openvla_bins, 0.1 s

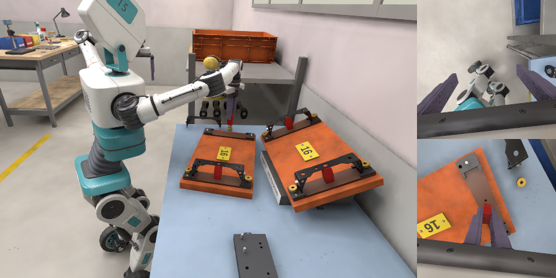R 115 -115 1301, -4 88 47, 69 -31 65, 15. L -390 -352 1442, -4 88 47, 100 2 5, 128. Base. Camera 1497, 4 -88 -47

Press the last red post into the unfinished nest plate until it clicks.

128 128 127 128 128 128 0 128 128 128 128 128 128 255 128 128 128
